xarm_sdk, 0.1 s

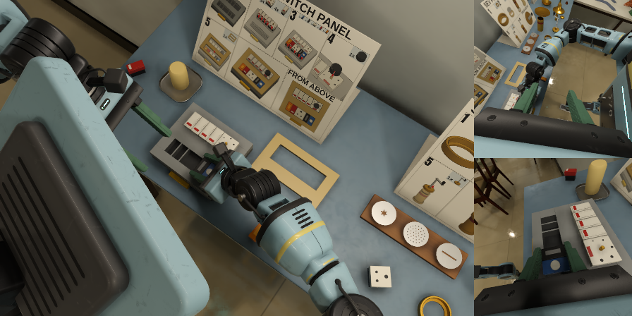R 478 25 60, 3 76 -65, 100 -4 0, 44. L 376 14 418, 6 -69 -72, -100 -8 0, 57. Base. Camera 247 -248 1082, 27 20 -94, 58 -82 -1
right.set_servo_cartesian([477.7, 25.0, 60.2, 179.8, -49.6, 87.9])
right.set_gripper_position(339)
left.set_servo_cartesian([375.7, 13.6, 417.6, -179.7, -43.8, -85.5])
left.set_gripper_position(438)
base.move(0.0, 0.0, 0.0)

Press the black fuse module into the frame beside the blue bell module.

right.set_servo_cartesian([477.8, 25.1, 48.3, 179.8, -48.9, 87.9])
right.set_gripper_position(263)
left.set_servo_cartesian([376.8, 14.1, 417.3, -179.8, -43.9, -85.5])
base.move(0.0, 0.1, 0.0)
